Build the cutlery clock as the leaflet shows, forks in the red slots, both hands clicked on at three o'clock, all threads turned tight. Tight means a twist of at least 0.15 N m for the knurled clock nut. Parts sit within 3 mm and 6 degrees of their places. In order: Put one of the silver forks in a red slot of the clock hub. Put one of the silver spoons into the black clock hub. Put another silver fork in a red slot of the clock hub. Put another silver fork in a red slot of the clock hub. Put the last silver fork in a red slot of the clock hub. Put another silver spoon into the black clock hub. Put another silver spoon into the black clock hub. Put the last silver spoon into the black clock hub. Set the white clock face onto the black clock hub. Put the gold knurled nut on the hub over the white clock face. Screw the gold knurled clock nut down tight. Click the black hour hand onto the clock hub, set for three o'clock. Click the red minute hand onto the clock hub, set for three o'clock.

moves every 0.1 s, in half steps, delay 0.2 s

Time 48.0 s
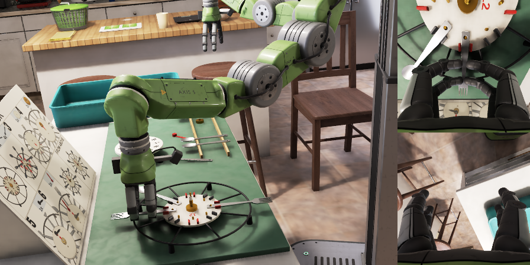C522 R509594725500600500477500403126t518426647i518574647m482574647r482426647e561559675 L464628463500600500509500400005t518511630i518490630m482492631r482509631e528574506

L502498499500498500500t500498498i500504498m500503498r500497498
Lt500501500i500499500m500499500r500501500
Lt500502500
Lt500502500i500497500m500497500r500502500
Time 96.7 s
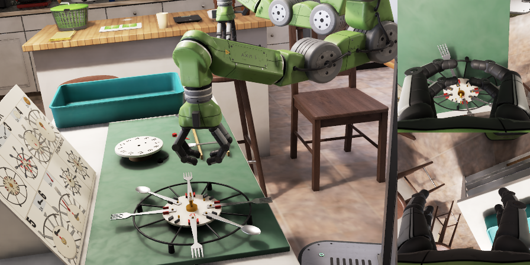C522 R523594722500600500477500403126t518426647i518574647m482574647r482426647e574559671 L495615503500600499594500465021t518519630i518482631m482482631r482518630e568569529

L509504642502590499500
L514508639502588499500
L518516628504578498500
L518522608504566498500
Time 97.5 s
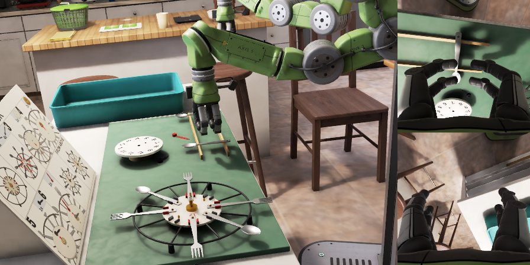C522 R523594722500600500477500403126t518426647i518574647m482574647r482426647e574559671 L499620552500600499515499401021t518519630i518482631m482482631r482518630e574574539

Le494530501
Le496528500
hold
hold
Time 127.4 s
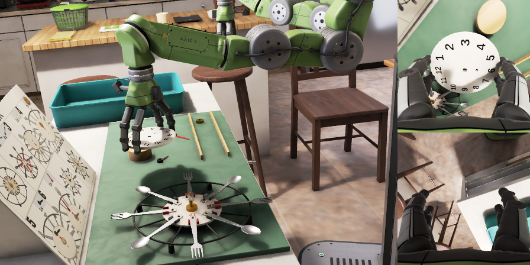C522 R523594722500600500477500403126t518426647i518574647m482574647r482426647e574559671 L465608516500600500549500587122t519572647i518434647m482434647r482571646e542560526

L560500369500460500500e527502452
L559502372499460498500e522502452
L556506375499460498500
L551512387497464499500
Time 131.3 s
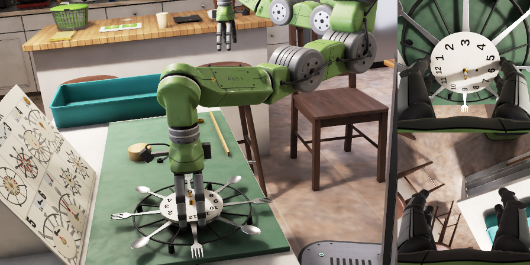C522 R523594722500600500477500403126t518426647i518574647m482574647r482426647e574559671 L488624464500600500495500600123t518572647i518433647m482433647r482571646e552568508

Lt500502500i500499500m500499500r500501500
Lt500503499i500498500m500498500r500502500
Lt500507496i500491497m500491497r500507497
Lt500504498i500491497r500506498
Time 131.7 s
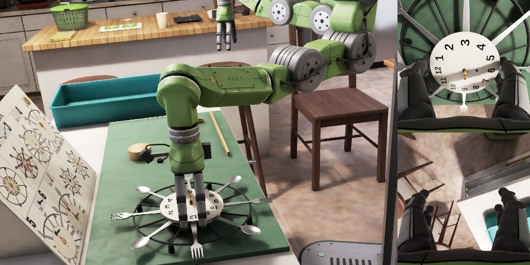C522 R523594722500600500477500403126t518426647i518574647m482574647r482426647e574559671 L489625464500600500494500600126t519575646i518430647m482430647r482574646e552568508

Lt500502498i500493497m500493497r500504498
hold
Lm500498499
hold
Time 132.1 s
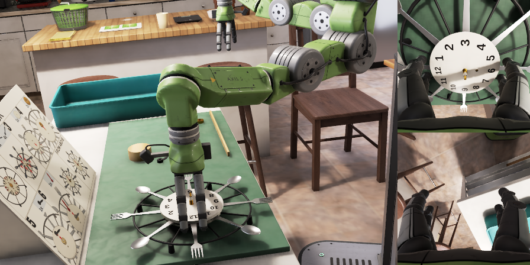C522 R523594722500600500477500403126t518426647i518574647m482574647r482426647e574559671 L489624464500600500494500600126t519579643i518422644m482422644r482580643e552568508

L502498499e500490500
L502490499
L502480499
L503474501
L501474502
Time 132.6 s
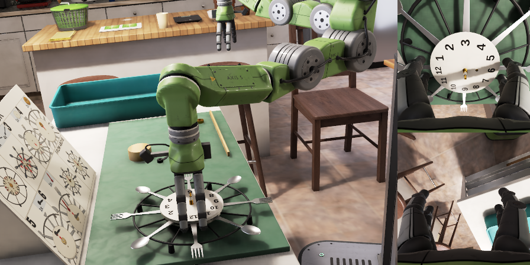C522 R523594722500600500477500403126t518426647i518574647m482574647r482426647e574559671 L488623464500600500494500600126t519579643i518421644m482421644r482580643e552566508

L501482502
L502492499
hold
hold
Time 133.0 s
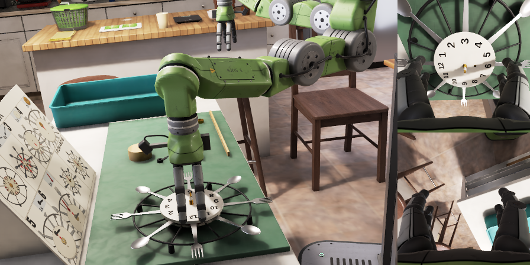C522 R523594722500600500477500403126t518426647i518574647m482574647r482426647e574559671 L488619464500600500494500600126t519579643i518421644m482421644r482580643e551564508

hold
Lt500500501r500499501
Lt500498502i500501501m500501501r500498502
Lt500496502i500503502m500503502r500496502
Lt500495503i500505503m500505503r500495503
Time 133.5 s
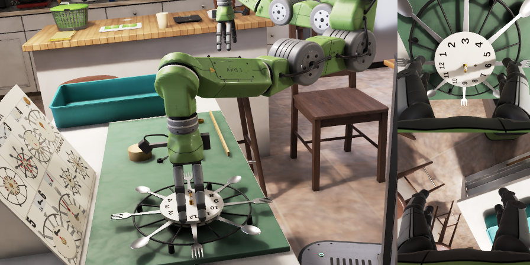C522 R523594722500600500477500403126t518426647i518574647m482574647r482426647e574559671 L488619464500600500494500600126t519579644i518421644m482421644r482579644e551564508

Lr500496502
Lt500498501
hold
hold
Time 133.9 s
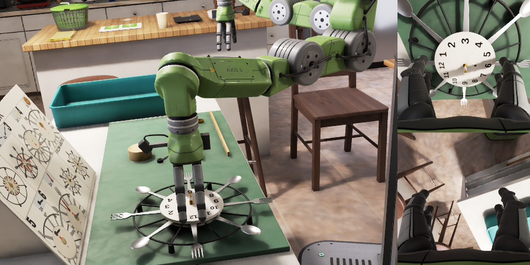C522 R523594722500600500477500403126t518426647i518574647m482574647r482426647e574559671 L488619464500600500494500600126t519574647i518426647m482426647r482575646e551564508

L502486504500502500500t500499500i500501500m500501500r500498500
L502472512500508500500t500493500i500507500m500507500r500493500
L501462540499524498500t500488500i500512500m500512500r500488500
L501464574500542496500t500489500i500511500m500511500r500489500
L501472606498560492500t500491500i500510500m500510500r500489500
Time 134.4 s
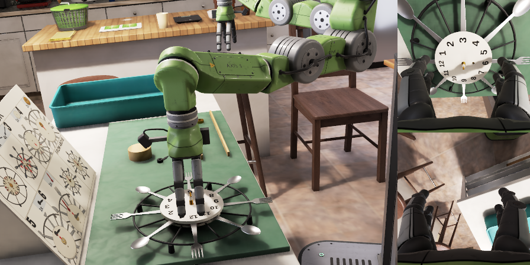C522 R523594722500600500477500403126t518426647i518574647m482574647r482426647e574559671 L488615467501600500501500600118t519567647i518433647m482433647r482567647e552562510

L502482628499572489500t500494500i500511500m500510500r500489500
L502492637497578490500t500495500i500511500m500510500r500489500
L500496638497578490500t500495500i500510500m500510500r500489500e514512561
L502500637494578489500t500494499i500511498m500510499r500489497e513516559
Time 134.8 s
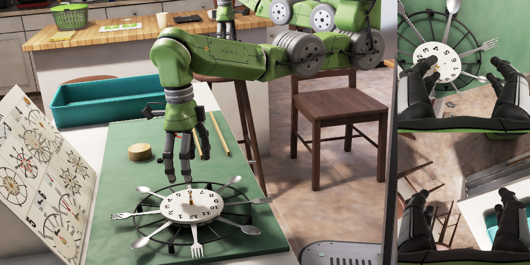C522 R523594722500600500477500403126t518426647i518574647m482574647r482426647e574559671 L488611491506600496546501589094t519557647i518447647m482446647r482553647e556562522

Re498498501 L502500637495580491500t500493500i500511494m500511496r500489493e512516557
L503500639494580492500t500492500i500512489m500511491r500488487
L503500639493580495500t500491498i500512486m500513485r500488487
L503500639491578496500t500491494i500511489m500511487r500489490
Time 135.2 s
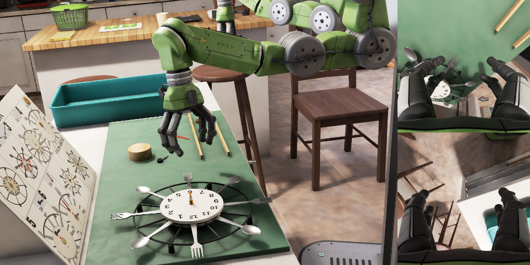C522 R523594722500600500477500403126t518426647i518574647m482574647r482426647e574558671 L488610519507599487586501550071t519549647i518461641m482460643r482538640e559566533

L502500637491578496500t500491491i500510494m500510492r500490495
L504500636492578497500t500491488i500503498m500503498r500497499
L504500636493578499500t500489490i500504500m500505500r500496500
L505502635492578502500t500491493r500498500
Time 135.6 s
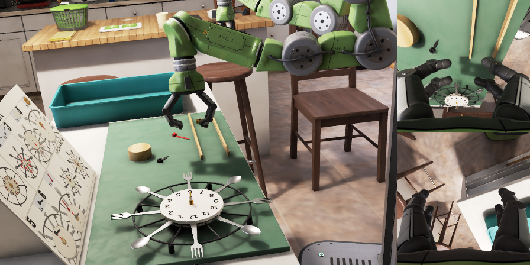C522 R523594722500600500477500403126t518426647i518574647m482574647r482426647e575558671 L488610547499597478600500497047t519536637i518473631m482472631r482526630e561568543

L503500634493578504500t500492497
L505500633494578505500t500503502i500504499m500503499r500496499
L504504631494578505500t500498498i500507497m500507497r500493497
L504512629495576507500t500499499i500501500m500501500r500499500
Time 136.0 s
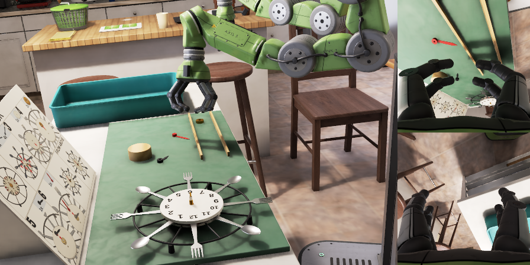C522 R523594722500600500477500403126t518426647i518574647m482574647r482426647e575558671 L488611575484596476583500444035t519527631i518476631m482475631r482524630e562572553

L504522620497572506500t500496499i500498501m500498501r500503501
L502536594498558505500
L502546564498540505500
L502544533500522504500t500499500i500499500
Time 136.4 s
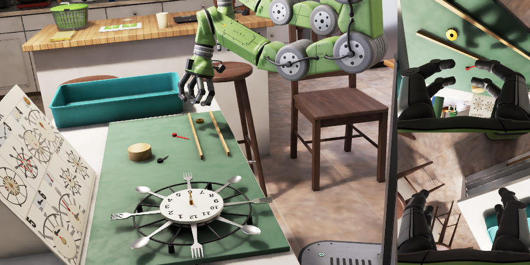C522 R523594722500600500477500403126t518426647i518574647m482574647r482426647e575558671 L488615600470594483546499411033t519525631i518477631m482476631r482524630e563577561

L500532509
L501516497503502501500
hold
L501500497
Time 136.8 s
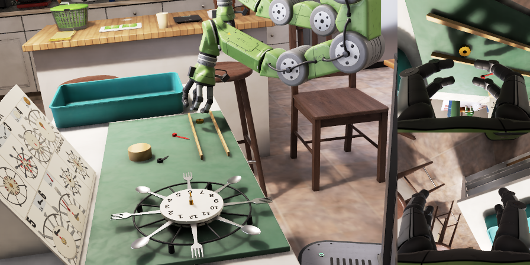C522 R523594722500600500477500403126t518426647i518574647m482574647r482426647e575558671 L488622605467593486537499407033t519524631i518476631m482475631r482525631e564581562

L501500497
hold
L502504495500492500500
L502508495502484499500
L502522495502480499500
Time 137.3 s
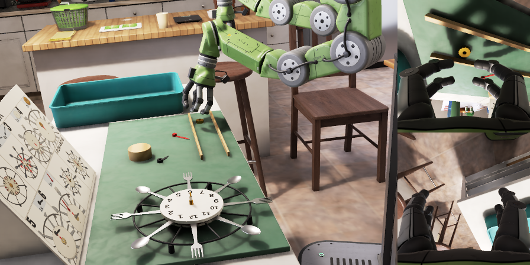C522 R523594722500600500477500403126t518426647i518574647m482574647r482426647e575558671 L488623604467593486539500408033t519524631i518476631m482475631r482525631e564581562

L502534495501482502500
L500534496501490502500
L501524497
hold
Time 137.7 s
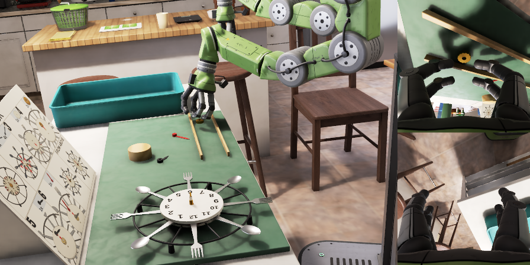C522 R523594722500600500477500403126t518426647i518574647m482574647r482426647e575558671 L488628604469593483549500413033t519524631i518476631m482475631r482525631e564582562

L503502496500500500500
L501498497
hold
Lt500497500i500503500m500503500r500497500
Lt500495500i500505500m500505500r500495500
Li500505500m500505500
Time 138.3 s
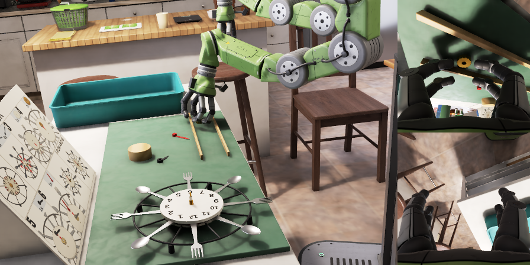C522 R523594722500600500477500403126t518426647i518574647m482574647r482426647e575558671 L488630604469593483549500413032t519524631i518476631m482475631r482525631e564582562

Lt500497500i500505500m500505500r500495500
Lt500498500i500505500m500505500r500495500
Lt500498500i500505500m500505500r500495500
Lt500502500i500500499m500505500r500495500
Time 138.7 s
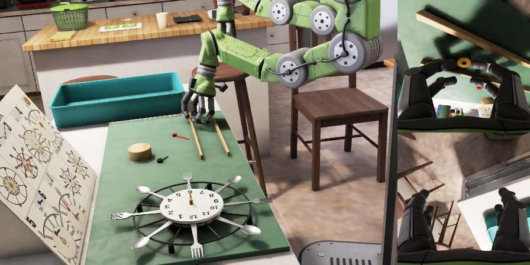C522 R523594722500600500477500403126t518426647i518574647m482574647r482426647e575558671 L488630604469593483549500413022t519519631i518481631m482481631r482519630e564582562

Li500499499m500505500r500495500
Lm500505500r500495500
Lm500505500r500495500
Lm500505500r500495500
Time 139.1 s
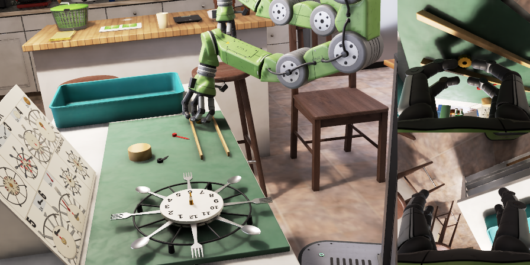C522 R523594722500600500477500403126t518426647i518574647m482574647r482426647e575558671 L488630604469593483549500413023t519521631i518482630m482487631r482513631e564582562

Lm500505499r500495500
Lm500505499r500495500
Lt500495499i500502500m500502499r500498499
Lt500492498i500507498m500505497r500495497
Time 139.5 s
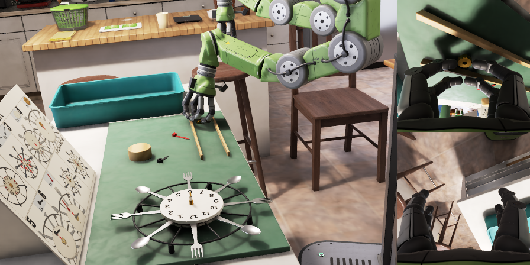C522 R523594722500600500477500403126t518426647i518574647m482574647r482426647e575558671 L488630604469593483549500413023t519521631i518482630m482493631r482508631e564582562

Lt500493500i500504500m500503500r500497500
Lt500497499i500502499m500503499r500497499
Lt500496498i500506497m500505497r500495497
hold
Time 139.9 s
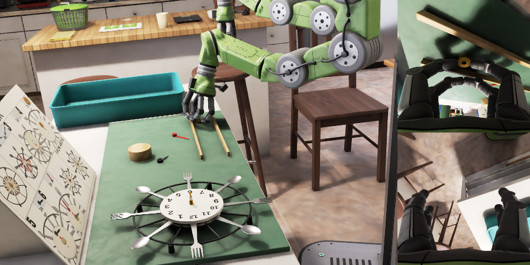C522 R523594722500600500477500403126t518426647i518574647m482574647r482426647e575558671 L488630604469593483549500413019t519517631i518482631m482494631r482506631e564582562

Lt500495498i500508497m500506497r500493497
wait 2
L502486499
L503468496
L502440490500494500500
L501420477500484500500t500494497i500508496m500508496r500493496e488474504
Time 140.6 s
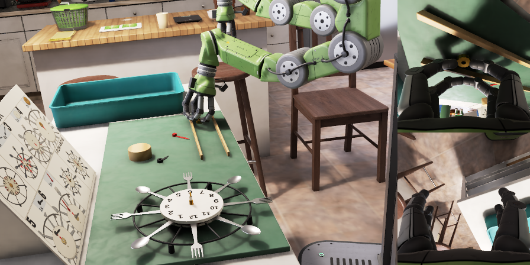C522 R523594722500600500477500403126t518426647i518574647m482574647r482426647e575558671 L488628604469593483549500413018t519517631i518482631m482494631r482505631e564581562

L502414447500464500500e487468498
L501426416500444500500t500493496i500510495m500509495r500491494
L500446389500424500500
L502468370499412498500t500492495i500512494m500511493r500490493
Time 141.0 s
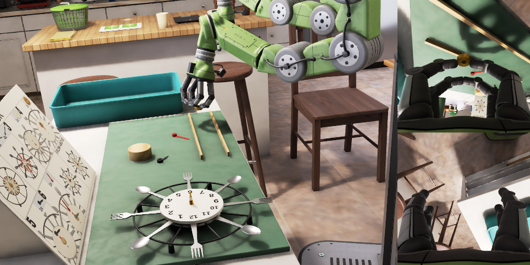C522 R523594722500600500477500403126t518426647i518574647m482574647r482426647e575558671 L488613597472593478563501423018t519517631i518482631m482494631r482505631e562575561

L502482361499406498500
L502492359499404498500
L502498359499404498500
L502500359497404499500
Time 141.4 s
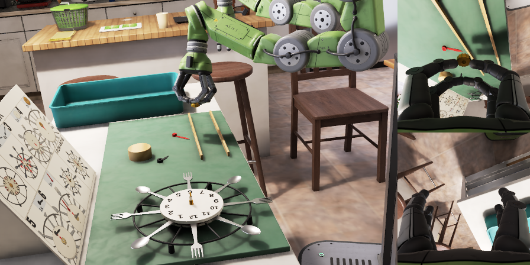C522 R523594722500600500477500403126t518426647i518574647m482574647r482426647e575558671 L489607571490594467596501472018t519517631i518482631m482494631r482505631e560565553

L501498360498404501500e470470455
Re498502501 L502498359498406501500e465478451
L502500359500406500500t500493496i500511494m500510494r500491494
L502500359500406500500t500492496i500512494m500511494r500490494e458478441
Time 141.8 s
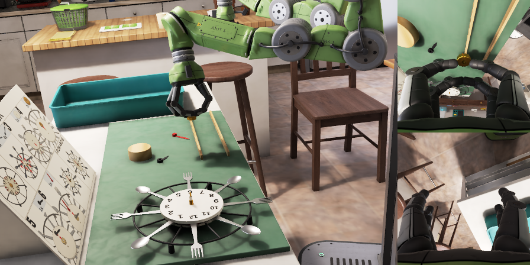C522 R523594722500600500477500403126t518426647i518574647m482574647r482426647e575558671 L490607543514594468592500539018t519517631i518482631m482494631r482505631e555558543

L502498359500406500500t500492495m500511493r500489493e457482435
L504498358497408499500
L504498358497406499500e458476420
L505502359498406501500e461486412
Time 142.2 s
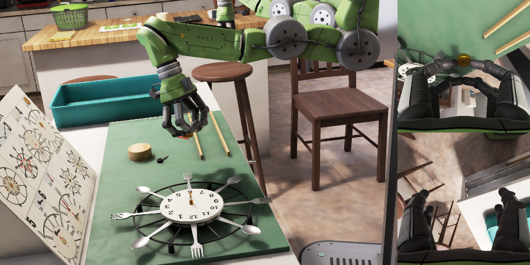C522 R523594722500600500477500403126t518426647i518574647m482574647r482426647e575558671 L490607514532593484548499588018t519517631i518482631m482494631r482505631e546552530

L505502359498408501500e464486406
L505506364498412501500e469484403
L505512380498422501500
L505518402496436502500
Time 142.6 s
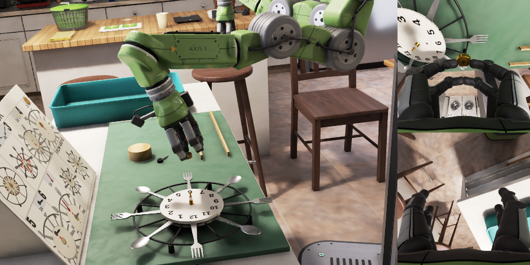C522 R523594722500600500477500403126t518426647i518574647m482574647r482426647e575558671 L491608486536593507483499599018t519517631i518482631m482494631r482505631e539548510

L504522435496456502500
L502524465497474504500
L501518488
L502512499498498501500t500493496i500511495m500510494r500491494
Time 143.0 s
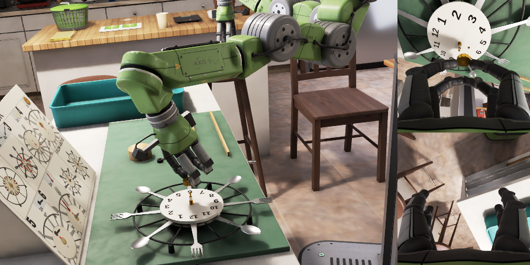C522 R523594721500600500477500403126t518426647i518574647m482574647r482426647e574558671 L492612468531593521445500583018t519517631i518482631m482494631r482505631e537548498

L501506502t500495497i500508496m500507496r500494496
Re498498501 Lt500496498i500507497m500506497r500495497e498510501
hold
hold
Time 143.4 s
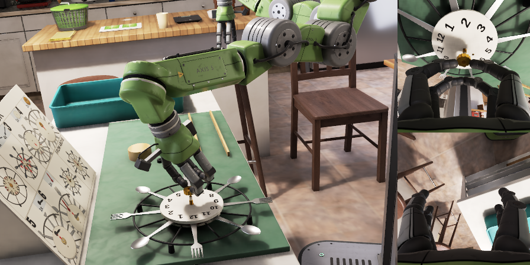C522 R523594722500600500477500403126t518426647i518574647m482574647r482426647e574558671 L492614467530593521442500582018t519517631i518482631m482494631r482506631e537550498

L505498504
L508498507
hold
hold
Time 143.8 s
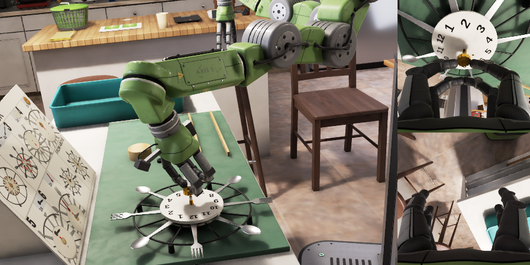C522 R523594722500600500477500403126t518426647i518574647m482574647r482426647e575558671 L492614467530593521443500582018t519517632i518483631m482494631r482506631e538551498

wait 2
L503500501
L504502503
L504504503
L503504501
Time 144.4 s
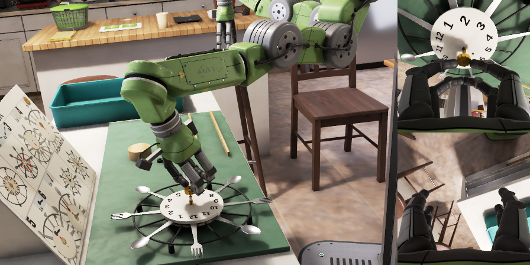C522 R523594722500600500477500403126t518426647i518574647m482574647r482426647e575558671 L493615468530593521443500582018t519517632i518483631m482494631r482506631e538551499

L503506501
L503508501
L501510502
L501510502
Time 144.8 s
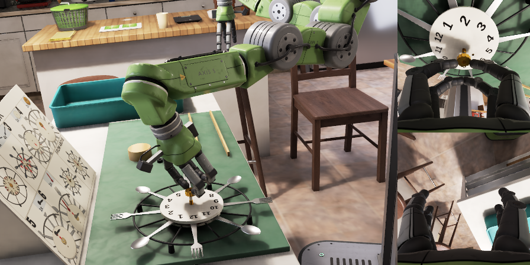C522 R523594722500600500477500403126t518426647i518574647m482574647r482426647e575558671 L493616468530593521443500582018t519517632i518483631m482494631r482506631e538552499

L503498501t500495497r500494497
Lm500507496r500493496
hold
hold
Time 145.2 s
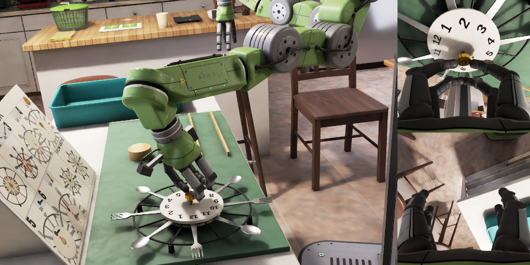C522 R523594722500600500477500403126t518426647i518574647m482574647r482426647e575558671 L493617468530593521443500582018t519517632i518483631m482494631r482506631e538552499

hold
hold
L503488501m500506497r500494497
L503482501
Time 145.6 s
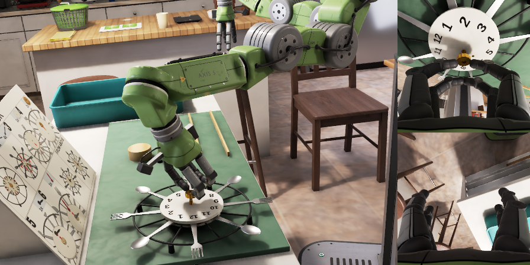C522 R523594722500600500477500403126t518426647i518574647m482574647r482426647e575558671 L493617468530593521443500582018t519517631i518482631m482494631r482506631e538552499

L503484501
hold
hold
hold
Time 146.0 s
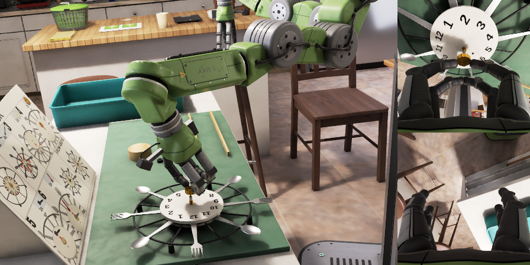C522 R523594722500600500477500403126t518426647i518574647m482574647r482426647e575558671 L493614468530593521443500582018t519517631i518482631m482494631r482506631e538551499

L500498500
L500498500501500502500
L502500499
hold
L503502501
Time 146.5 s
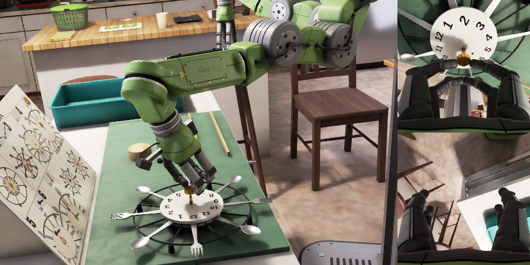C522 R523594722500600500477500403126t518426647i518574647m482574647r482426647e575558671 L493614468529593521443499582018t519517631i518482631m482494631r482506631e538551498

L503502501
L503506501
L502508499
L503510501
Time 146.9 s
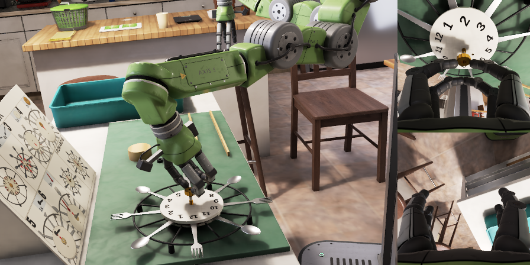C522 R523594722500600500477500403126t518426647i518574647m482574647r482426647e575558671 L493615468529593521443499582018t519517631i518482631m482494631r482506631e538551498

L503510501e498516501
L503510501
L503510501
L501508502
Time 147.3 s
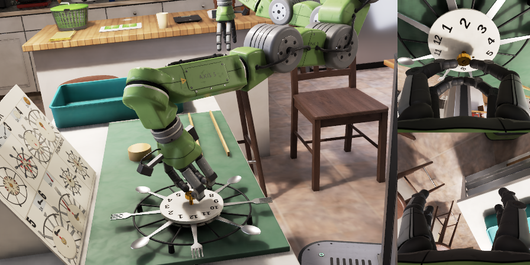C522 R523594722500600500477500403126t518426647i518574647m482574647r482426647e575558671 L493618468529593521443499582018t519517631i518482631m482494631r482506631e538554498

L503510501
L503508501i501507497
L503504501i501506497
L503502501i501506497
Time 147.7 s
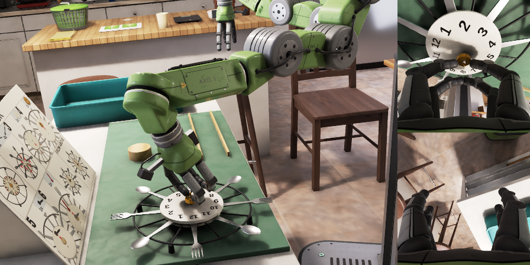C522 R523594722500600500477500403126t518426647i518574647m482574647r482426647e575558671 L492620468529593521443499582018t519517631i518482631m482494631r482506631e538555498

L503498501i501507497
Li501507497
Li501507497
Li501507497
hold
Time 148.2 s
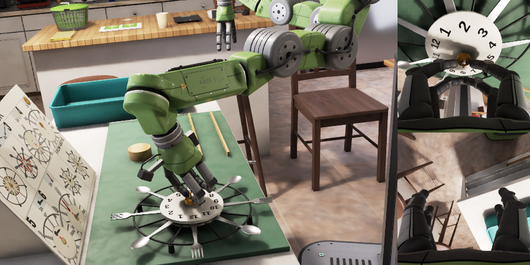C522 R523594722500600500477500403126t518426647i518574647m482574647r482426647e574558671 L492620468529593521443499582018t519517631i518482631m482494631r482506631e538555498

hold
Lt500498499i501504499m500503499r500497499
L503498501498498501500t500499500i500501500m500501500r500499500
L503502501493494508500t500501500i500499500m500499500r500501500
L503506501486490516500t500502500i500498500m500498500r500502500
L504510503476480528500t500503500i500497500m500498499r500502499
L503514505469474536500t500503500i500496500m500497499r500503499e576566555
L503510505471476531500t500508501i500492499m500489499r500511499
